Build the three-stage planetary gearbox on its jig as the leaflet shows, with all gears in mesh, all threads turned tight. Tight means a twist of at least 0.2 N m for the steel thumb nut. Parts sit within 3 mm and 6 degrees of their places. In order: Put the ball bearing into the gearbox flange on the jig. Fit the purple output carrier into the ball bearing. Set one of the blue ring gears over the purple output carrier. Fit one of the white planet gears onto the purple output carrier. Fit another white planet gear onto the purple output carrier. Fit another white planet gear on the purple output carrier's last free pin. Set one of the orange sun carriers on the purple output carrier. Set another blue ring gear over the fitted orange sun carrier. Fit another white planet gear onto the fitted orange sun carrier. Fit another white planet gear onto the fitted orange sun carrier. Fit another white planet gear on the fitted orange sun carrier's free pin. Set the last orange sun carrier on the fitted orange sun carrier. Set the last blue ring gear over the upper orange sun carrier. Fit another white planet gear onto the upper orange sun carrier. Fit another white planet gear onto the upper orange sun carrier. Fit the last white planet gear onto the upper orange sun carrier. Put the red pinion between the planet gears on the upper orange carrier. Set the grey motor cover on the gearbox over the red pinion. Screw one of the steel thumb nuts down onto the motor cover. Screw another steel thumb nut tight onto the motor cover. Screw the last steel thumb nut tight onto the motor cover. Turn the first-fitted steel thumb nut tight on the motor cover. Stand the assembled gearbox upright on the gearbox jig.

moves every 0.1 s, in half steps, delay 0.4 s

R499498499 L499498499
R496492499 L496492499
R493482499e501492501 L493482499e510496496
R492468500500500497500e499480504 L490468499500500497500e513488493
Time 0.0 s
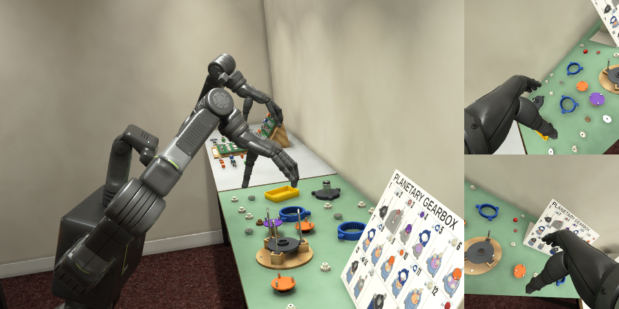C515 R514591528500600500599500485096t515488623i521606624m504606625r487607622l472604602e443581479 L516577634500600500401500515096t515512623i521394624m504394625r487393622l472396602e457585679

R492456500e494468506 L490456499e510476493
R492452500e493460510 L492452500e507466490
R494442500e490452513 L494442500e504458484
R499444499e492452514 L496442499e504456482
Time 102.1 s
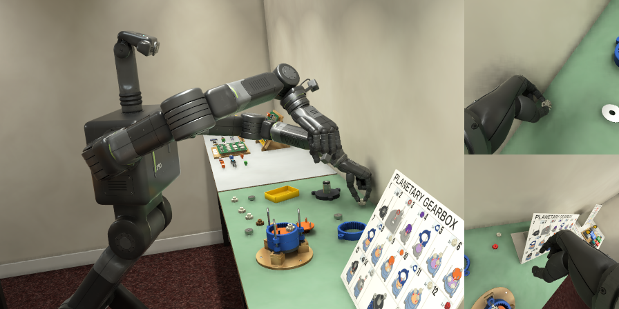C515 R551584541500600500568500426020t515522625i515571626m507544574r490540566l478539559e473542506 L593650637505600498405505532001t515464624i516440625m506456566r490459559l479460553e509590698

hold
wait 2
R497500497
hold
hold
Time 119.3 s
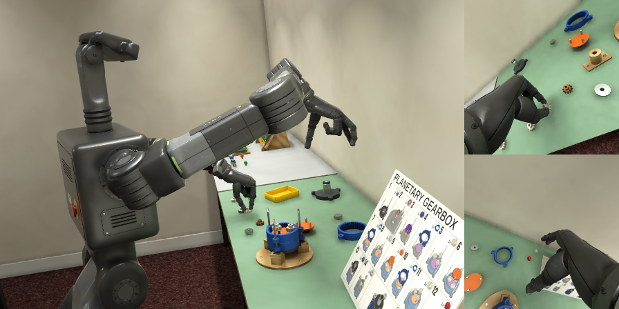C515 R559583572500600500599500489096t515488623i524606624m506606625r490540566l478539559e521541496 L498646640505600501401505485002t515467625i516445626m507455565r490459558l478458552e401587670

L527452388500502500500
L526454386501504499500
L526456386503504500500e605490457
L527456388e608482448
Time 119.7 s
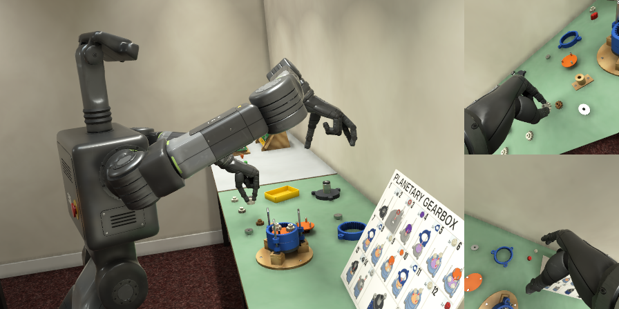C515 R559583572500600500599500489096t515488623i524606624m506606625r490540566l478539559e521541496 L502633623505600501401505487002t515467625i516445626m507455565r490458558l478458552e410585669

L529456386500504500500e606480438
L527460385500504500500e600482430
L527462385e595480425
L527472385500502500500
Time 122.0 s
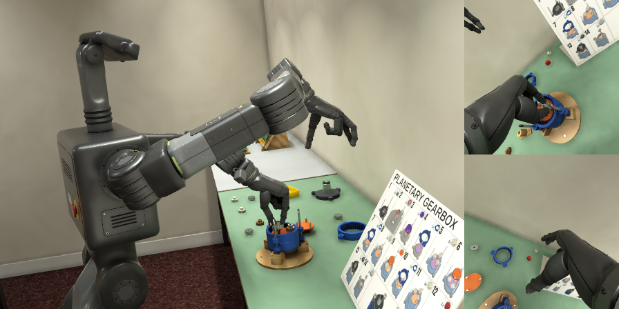C515 R559583571500600500599500489096t515488623i524606624m506606625r490540566l478539559e521541496 L519628557505600502400505492002t515467625i516445626m507455565r490458558l478458552e465586629

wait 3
L499498499500508500500
L499498499501516501500
L499498501501520501500
L499498501500520500500
L499500501
L497504500
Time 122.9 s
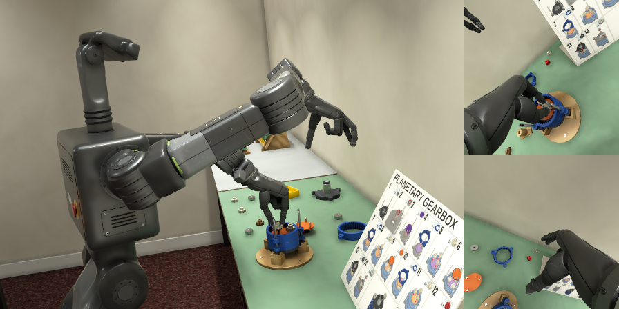C515 R559583571500600500599500489096t515488623i524606624m506606625r490540566l478539559e521541496 L518628557505600502400505494002t515467625i516445626m507455565r490458558l478458552e464586629

L497508500
L497510500
L499510501
L499510501
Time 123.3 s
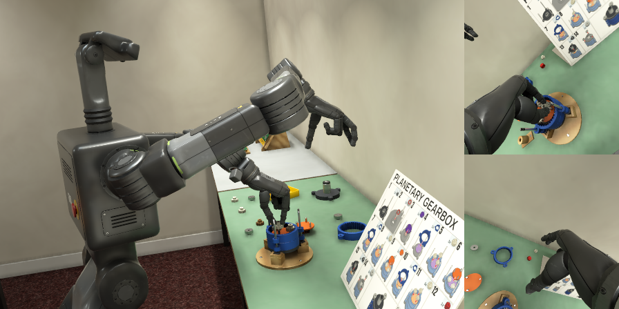C515 R559583571500600500599500489096t515488623i524606624m506606625r490540566l478539559e521541496 L519628557505600502400504506002t515467625i516445626m507455565r490458558l478458552e463586632

L499510501
L499512501
L499512501
L497510500
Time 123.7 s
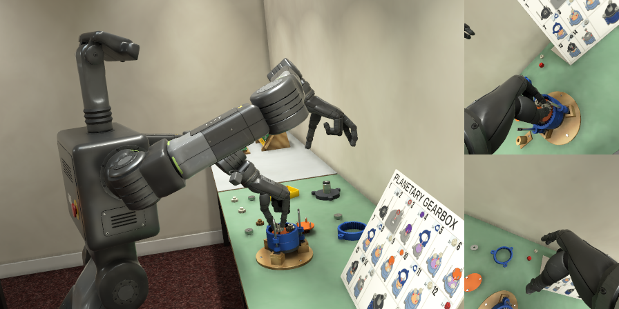C515 R559583571500600500599500489096t515488623i524606624m506606625r490540566l478539559e521541496 L519630557505600502400505506002t515467625i516445626m507455565r490458558l478458552e463587632

hold
L497500500
hold
hold
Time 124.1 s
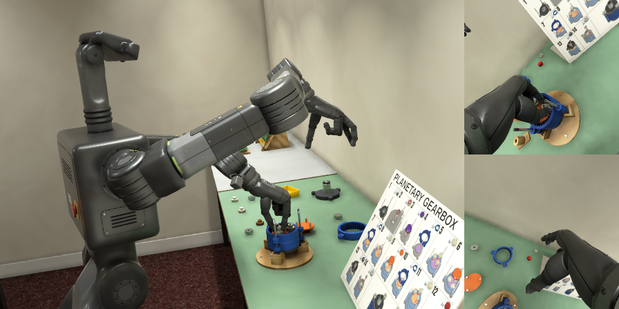C515 R559583571500600500599500489096t515488623i524606624m506606625r490540566l478539559e521541496 L519633557505600502400505506002t515467625i516445626m507455565r490458558l478458552e462589632

hold
R497496500t500507502i500497501m500497500 L499498501t500493498i501508497
Rt500510502i500492501m500492500 Lt500498499i500503499
Ri500489501m500488500 Lt500501500i500499500
Ri500495500m500495500 Lt500501500i500498500
Rt500503500i500496500m500495500 Lt500502500i500498500
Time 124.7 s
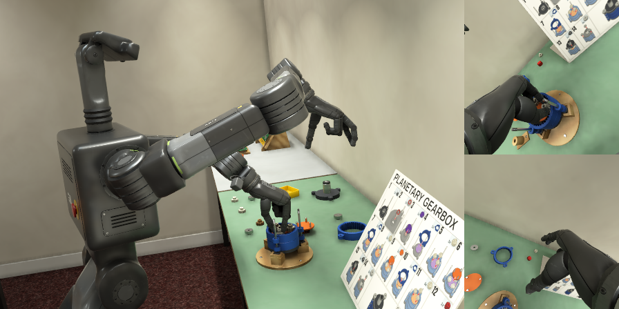C515 R559583571500600500599500489096t515488623i524606624m506606625r490540566l478539559e521541496 L519634557505600502400505506002t515467625i516445626m507455565r490458558l478458552e462589632

Rt500499500i500501500m500499500 L496496502t500503500i499497500
Rt500502500i500498500m500497500r500500499 L496486502t500506500i499493500m500500502r500500501l500501501
Rt500500499m500499500r501500500 L497472503t500513500i499486499m500499503r500500503l500502504
Rt500501500i500499500l501500500 L496450510t500514500m500499504r500500504l500501503e503468508
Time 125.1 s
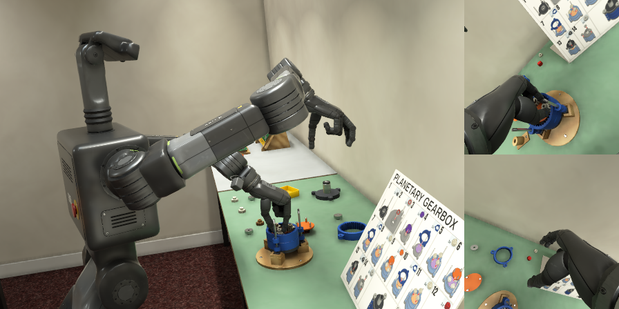C515 R559583571500600500599500489083t515498625i524596626m506596625r490540566l478539559e521541496 L519634557505600502400504506004t515468625i516443626m507455565r490458558l478458552e462589632

R496500502t500505501i500497500m500496500r500500498l501500499 L492434526500496500500t500506500m500501506r500500504l500500503
R492514509t500501500i501500500m501500500r499500500l501500500 L484432560500492500500t500499500l500500503
R485532519500502500500i500501500m500501500 L476446594500490503500t500496500m499500502r500500502l501500502
R477554530500506500500i500501500l500500501 L470472618500488503500m499500502r500500502l501500502
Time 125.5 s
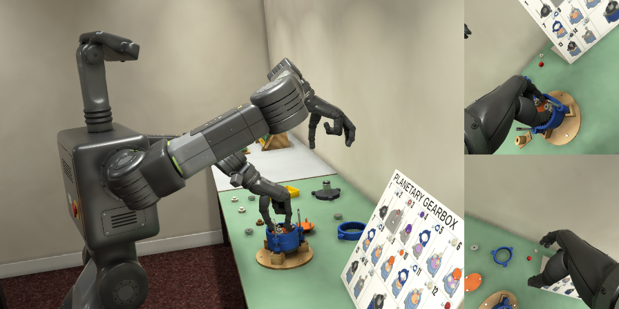C515 R559583571500600500599500489080t515499625i523594626m506594625r490540566l478539559e521541496 L519630558505600502400504506017t515477624i515434626m507455567r490458560l478460554e462588632

R471570542499508499500r500500501 L467494627499486501500i500501500e420494581
R464588549499510499500 L469512625499484501500l500500501e411502578
R461600552500512500500 L470520624499484501500m500500502r500501501l500501501e408504570
R460606553500512500500 L470526624500484503500
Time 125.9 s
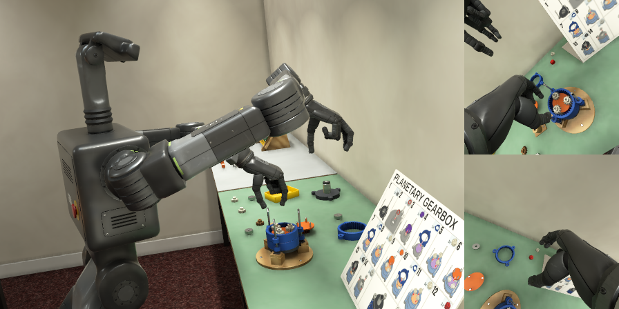C515 R558587573500600501599500487078t515501625i524594626m507593625r490540565l479539559e522542497 L516619571504600502400504501021t515478624i515428625m506456572r490458563l478460557e458581640

R461606552500514500500 L470526624499484504500r500501501
R461604552500514500500 L470524624499484501500r500501501l501500501
R463606547500514500500 L470526624499484501500
R467602543501512499500 L470526621499486501500e409496529
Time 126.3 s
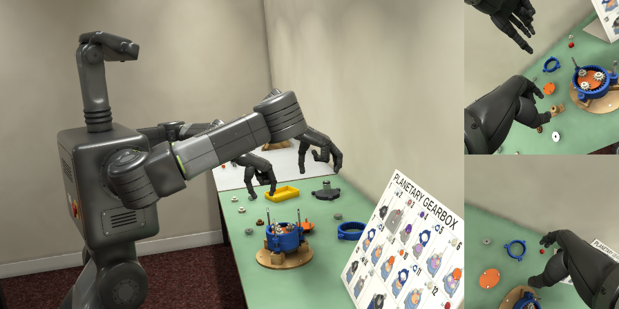C515 R551606584500600500598500480079t515500625i524593626m506594625r490540566l479539560e522549508 L510622597503600502401503490020t515478624i515429625m506456574r490458565l478460559e441581657

R471598536501510499500 L471526619499486501500e416492522
R481582526 L475522607500490500500e427492516
R489562512500504500500 L479518588501492501500
R497536503 L484512563
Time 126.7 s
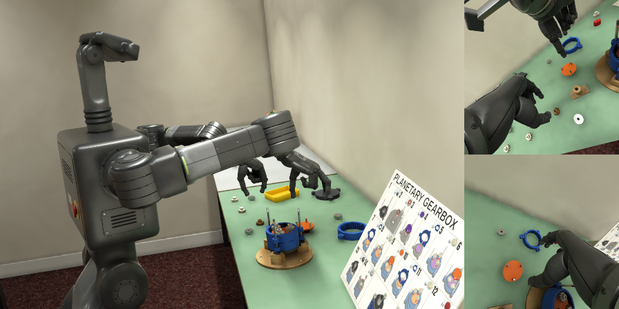C515 R544628594500600499596500471079t515500625i524593626m506594625r490540566l479539560e520561522 L504627623501600501402501479020t515478624i515429625m506456574r490460566l479461560e420583666

R499518499 L489506540500496500500
L493502519
L497498506
hold
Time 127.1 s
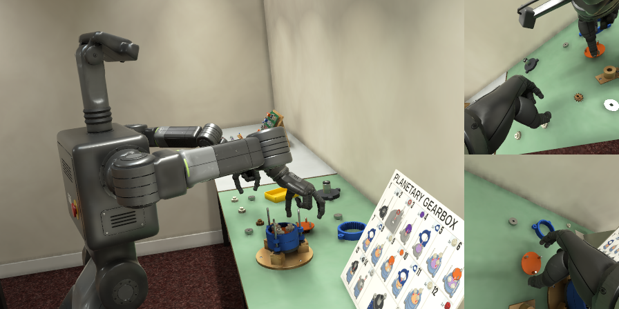C515 R540644599500600499594500467079t515500625i524593626m506594625r490540566l479539560e516572531 L499632643500600500404500472020t515478624i515429625m506456574r490460566l479461560e405581670

hold
hold
hold
hold
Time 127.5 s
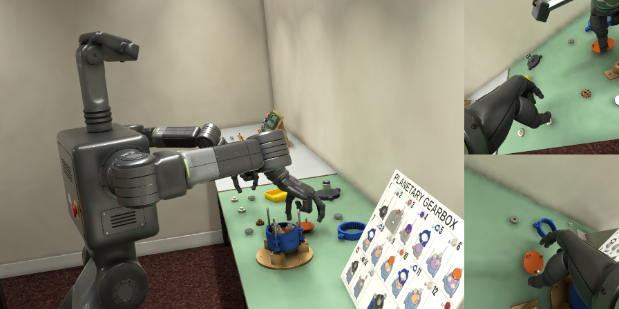C515 R540645599500600499594500467079t515500625i524593626m506594625r490540566l479539560e515574532 L498633648500600500404500471020t515478624i515429625m506456574r490460566l479461560e402581671

R500496497 L501498493
hold
hold
hold
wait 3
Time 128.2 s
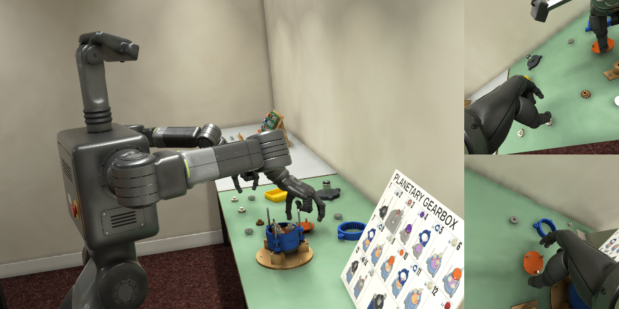C515 R540645599500600500594500467079t515500625i524593626m506594625r490540566l479539560e515574532 L499633647500600500404500471020t515478624i515429625m506456574r490460566l479461560e402581671

R498514496t500504500i500496500m500495500
R496528496
R496530496t500504500i500496500m500495500
R499520499t500504500i500496500m500495500
R500512497t500504500i500496500m500495500
R500506497t500504500i500496500m500495500
Rt500504500i500496500m500495500
Rt500504500i500496500m500495500
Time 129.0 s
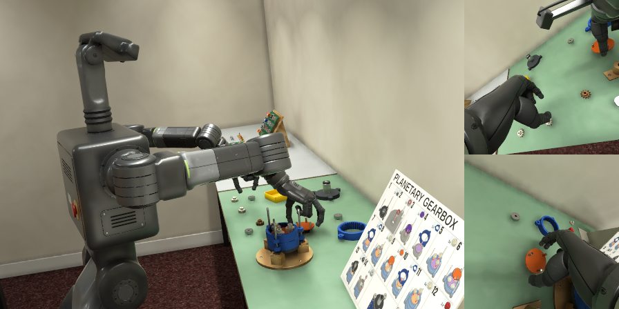C515 R540649599500600499594500467071t515503625i524590626m506589625r490540566l479539560e515576532 L499633647500600500404500471020t515478624i515429625m506456574r490460566l479461560e402582671

Rt500504500i500496500m500495500
Rt500504500i500495500m500495500
Rt500499500i500495500m500499500
Ri500495500
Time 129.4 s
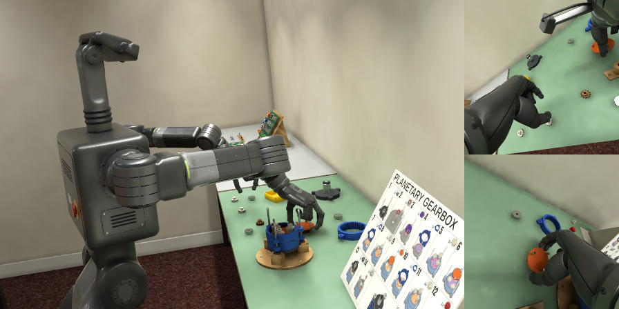C515 R540651599500600500594500467062t515507625i524585626m506584625r490540566l479539560e515577533 L499633647500600500404500471020t515478624i515429625m506456574r490460566l479461560e402581671

Rt500501500i500499500m500499500
Rt500507500m500497500r500500498l500500499
R500494497r500500497l500500497
R498490496i500499500
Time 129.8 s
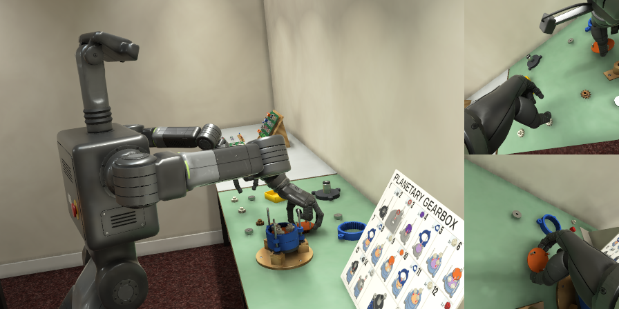C515 R540651599500600500594500467055t515510625i524580626m506580626r490540566l479539560e515577533 L499633647500600500404500471020t515478624i515429625m506456574r490460566l479461560e402581671

R500484497t500505500i500497500m500497499r500500497
R499482499m500496499r500501498l501501498
R499484499r500501498
hold
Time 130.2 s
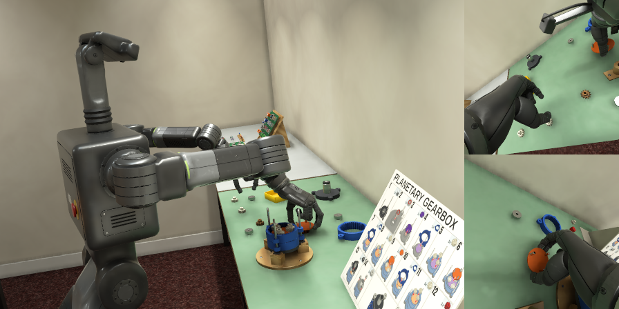C515 R540651599500600499594500467054t515510625i524580626m506579626r490540565l478539558e515577533 L499633647500600500404500471020t515478624i515429625m506456574r490460566l479461560e402581671

hold
R500498497
hold
R500490497
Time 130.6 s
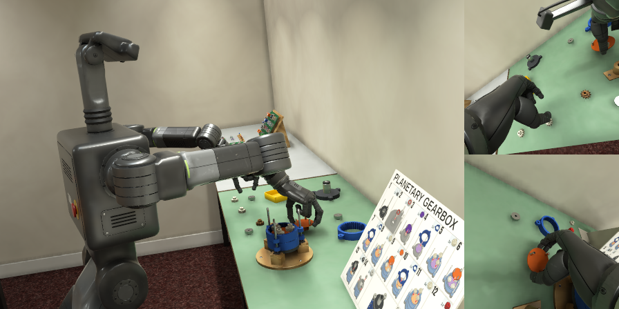C515 R540649599500600499594500467054t515510625i524579626m506579626r490541562l479540556e515576532 L499633647500600500404500471020t515478624i515429625m506456574r490460566l479461560e402581671

R500472497
R499450499
R499432499501500501500
R497432497
R498446496
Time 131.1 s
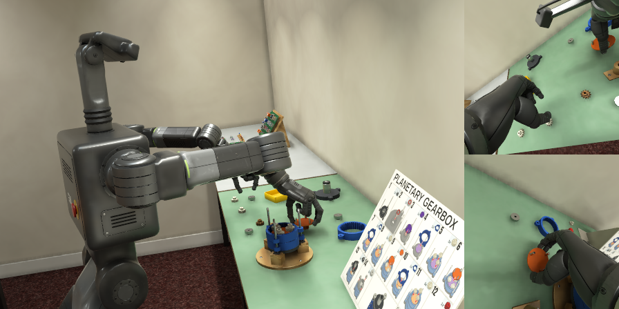C515 R540648599500600499594500467054t515510625i524579626m506579626r490541561l479540555e515575532 L499633647500600500404500471020t515478624i515429625m506456574r490460566l479461560e402581671

R498468496
R501484499
hold
hold
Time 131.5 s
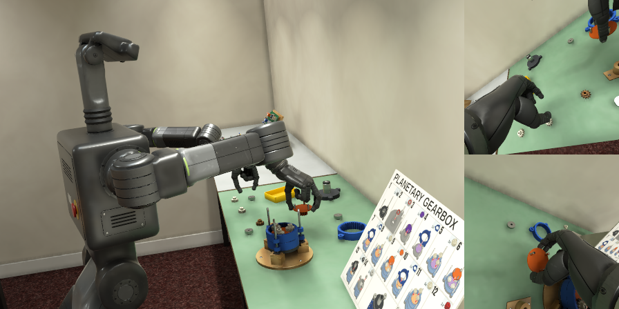C515 R540636599500600500594500467054t515510625i524579626m506579626r490541561l479540555e516569530 L499633647500600500404500471020t515478624i515429625m506456574r490460566l479461560e402581671

hold
Rt501505499m500497499 B501499500
B507494499
B517484499
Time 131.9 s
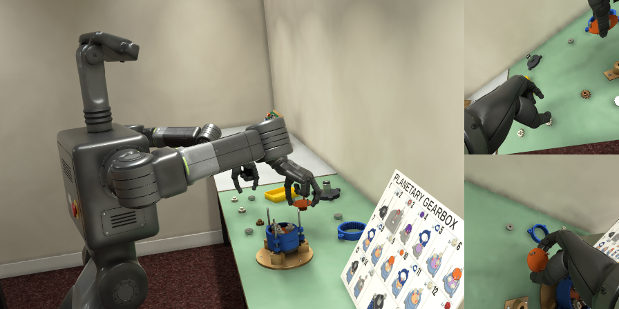C515 R540633599499600500594500467054t515510625i524579626m506579626r490541561l479540555e516566530 L499633647500600500404500471020t515478624i515429625m506456574r490460566l479461560e402581671

B527473498
R513504493 B534466497
B536464497
B533468497
B524476498
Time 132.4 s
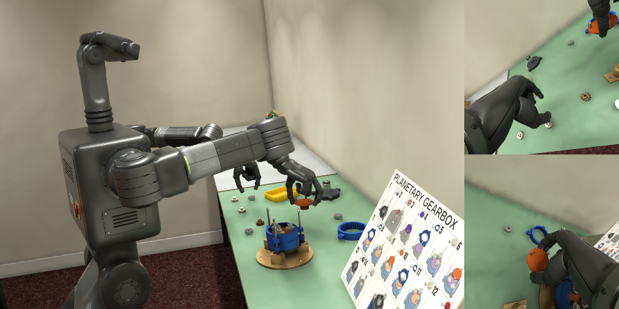C515 R543632598500600500594500466054t516510624i524579626m506579625r490541561l479540555e521566529 L502632646501600500404501471020t515478624i515429625m506456574r490460566l479461560e407582669

B512488499
hold
L487494502
hold
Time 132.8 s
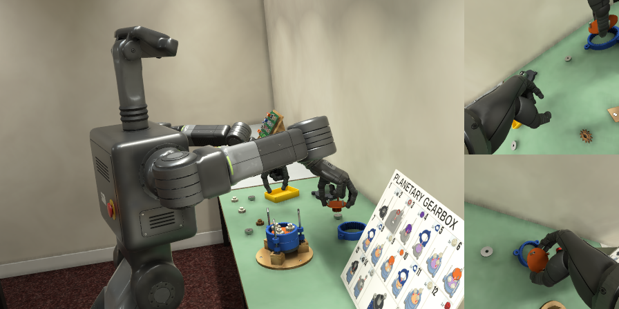C515 R567634589499600500594501465054t516510624i524579626m506579625r490541561l479540555e541566521 L526633638499600500404499472020t515478624i515429625m506456574r490460566l479461560e428582663

hold
hold
R506500494
hold
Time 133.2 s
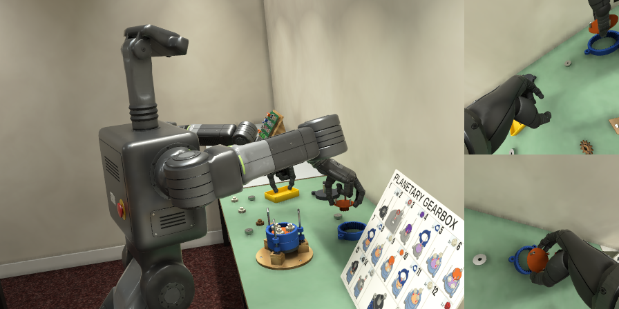C515 R568632588500600500594500465054t516510624i524579626m506579625r490541561l479540555e545566519 L528632637500600500404500472020t515478624i515429625m506456574r490460566l479461560e431581662

hold
hold
hold
R498496496
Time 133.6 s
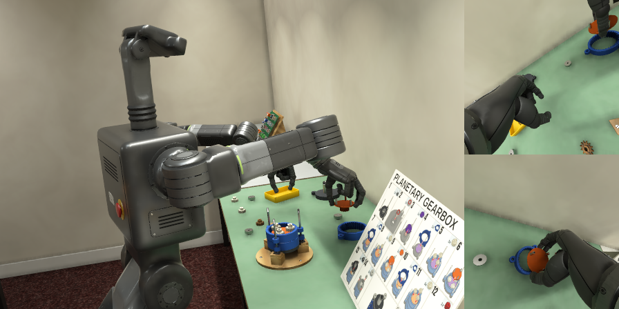C515 R570633588499600500594501465054t516510624i524579626m506579625r490541561l479540555e545566520 L529633637500600500404500472020t515478624i515429625m506456574r490460566l479461560e433582662

R486490489500494500500
R467480479500486500500
R447468469500474500500
R434458462500464500500
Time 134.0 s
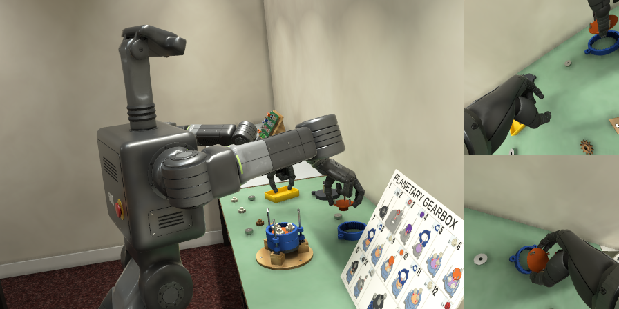C515 R569633589500600500594500465054t516510624i524579626m506579625r490541561l479540555e545566520 L528633637500600500404500472020t515478624i515429625m506456574r490460566l479461560e432581662

R423452456500452500500
R417452454500442500500
R416452452500436500500
R417452454500436500500
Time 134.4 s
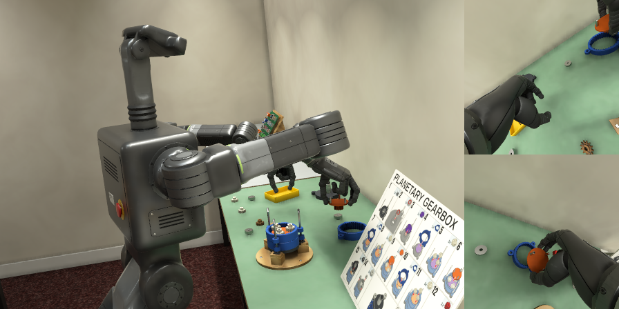C515 R563630585500600500597500474054t516510624i524579626m506579625r490541561l479540555e547563515 L529633637500600500404500472020t515478624i515429625m506456574r490460566l479461560e432581662

R414454454500436500500
R413460452499438501500t499505500i499498499
R411474451500442503500
R416492452501448501500
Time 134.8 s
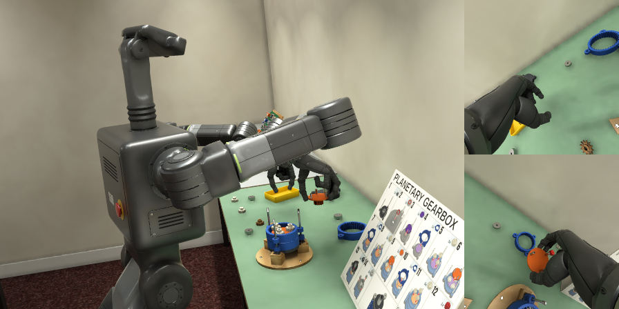C515 R547620577501600500599499512054t516510624i524579626m506579625r490541561l479540555e550554502 L528633637500600500404500472020t515478624i515429625m506456574r490460566l479461560e432581662

R437518465500462500500
R464536480499476501500
R484534490499488501500
R496520496
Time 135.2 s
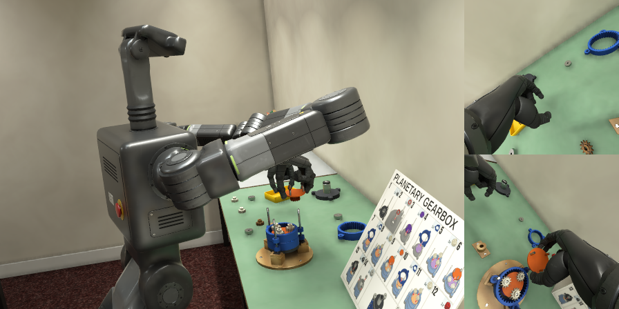C515 R530613568501600501585499552054t515510624i523579625m506579625r490541561l479540555e551549489 L528633637500600500404500472020t515478624i515429625m506456574r490460566l479461560e432581662

hold
R500500497501500501500
hold
hold
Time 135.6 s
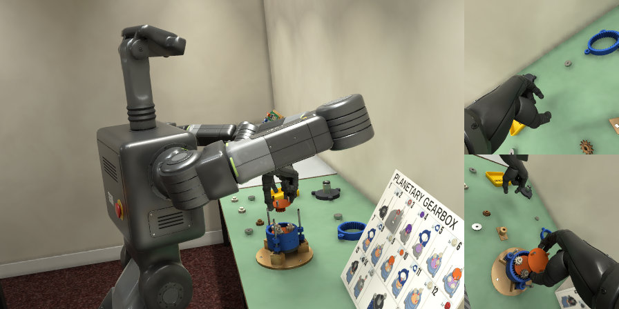C515 R521618563500600500573500568054t515510624i523579625m506579625r490541561l479540555e553552486 L528633637500600500404500472020t515478624i515429625m506456574r490460566l479461560e432582662

hold
hold
hold
hold
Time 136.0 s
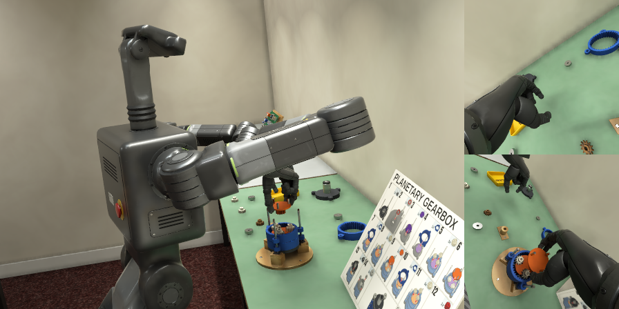C515 R521619563500600501573500568054t515510624i523579625m506579625r490541561l479540555e553553486 L529633637500600500404500472020t515478624i515429625m506456574r490460566l479461560e432581662

R497508497497500497500
R496520499
R496536499497500497500
R499546499
R499542499
R500528497
R500516497
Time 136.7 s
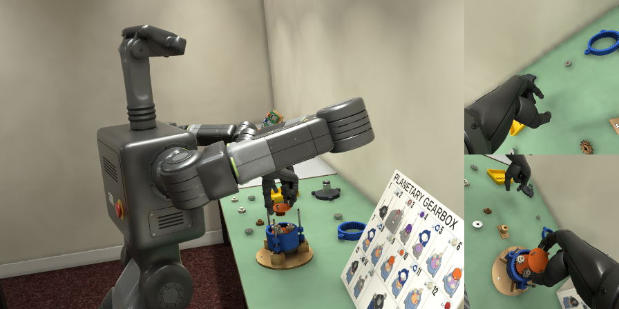C515 R521621563501600499573500568054t515510624i523579625m506579625r490541561l479540555e553554488 L529633637500600500404500472020t515478624i515429625m506456574r490460566l479461560e432581662

R500512497
R500510497501502499500
R500510497
R498508496500504500500
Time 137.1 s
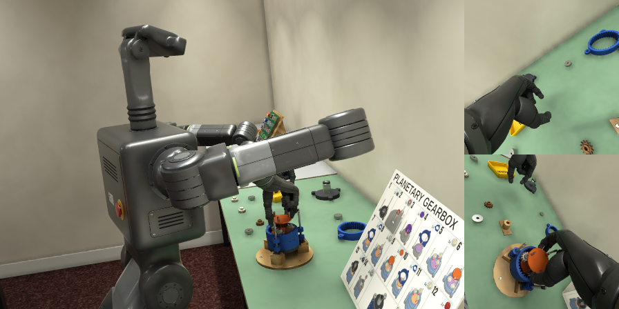C515 R521629564501600499573500568054t515510624i523579625m506579625r490541561l479540555e553559490 L529633637500600500404500472020t515478624i515429625m506456574r490460566l479461560e432581662

R499504499
R499502499
hold
hold
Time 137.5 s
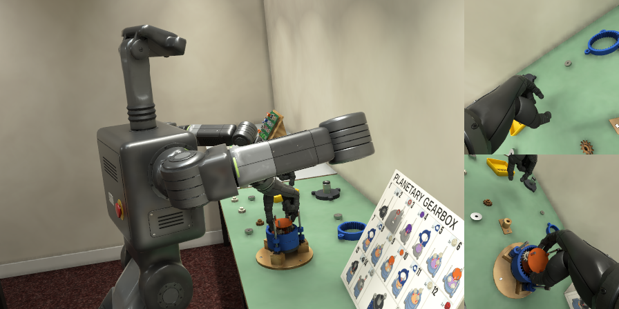C515 R521632563502600499573499568054t515510624i523579625m506579625r490541561l479540555e554562491 L529633637500600500404500472020t515478624i515429625m506456574r490460566l479461560e432581662

hold
hold
hold
hold
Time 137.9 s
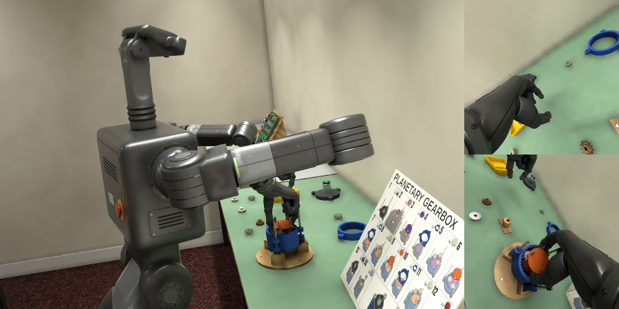C515 R521633564502600499574499567054t515510624i523579625m506579625r490541561l479540555e554562492 L529633637500600500404500472020t515478624i515429625m506456574r490460566l479461560e432581662

R498500496
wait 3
R500498497t501503500i500499500m500499500
Rt500501500i500500501m500500501
R500496497t500499500i500501500m500501500
Rt500498500i500502500m500502500
Rt500497500i500502499m500502499
Rt500497500i500503500m500503500
R499488499t500492500i500510500m500510500r500500502l500500502
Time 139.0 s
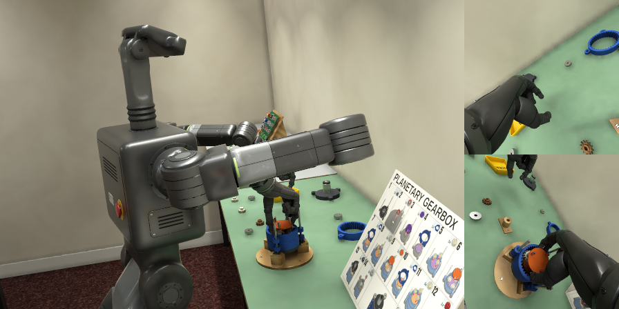C515 R521633563502600499574500567055t515510624i523579625m506579625r490541561l479540555e554562492 L529633637500600500404500472020t515478624i515429625m506456574r490460566l479461560e432581662

R500474500i500511500m500511500l500499502
R509458508500504500500t500495500r500500502l500499503
R523450522500510500500t500499500r500500502
R548464549501516501500r500500502l500500502
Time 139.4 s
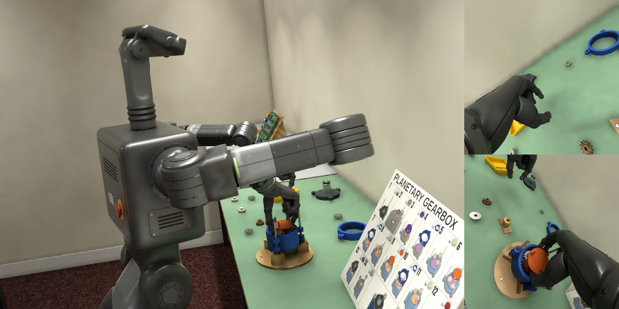C515 R521633563502600499574500567061t515506624i523582625m506582625r490541561l479540555e554562491 L529633637500600500404500472020t515478624i515429625m506456574r490460566l479461560e432581662

R571488571501522501500r500500502
R586510577500528500500
R595520572501532499500
R603524554501534499500
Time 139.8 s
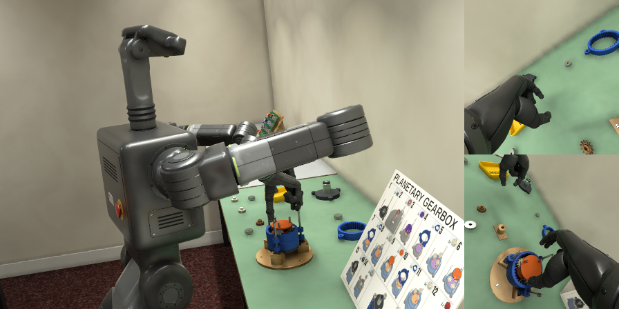C515 R523626566502600499576500564077t515500624i523592625m506592625r490541564l479539558e553558492 L529633637500600500404500472020t515478624i515429625m506456574r490460566l479461560e432581662

R610524536503534500500
R614526517503534500500
R615532505503532500500
R600548499501528499500
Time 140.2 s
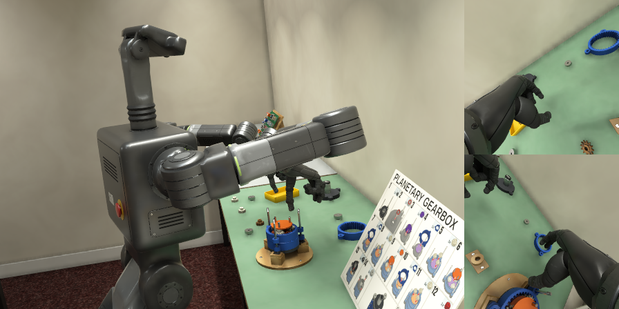C515 R539626581501600499587500550077t515501624i523592625m506593625r490541566l478539559e552559499 L529633637500600500404500472020t515478624i515429625m506456574r490460566l479461560e432581662

R581564497501524499500
R548568496501516499500
R524560495501510499500
R506538497
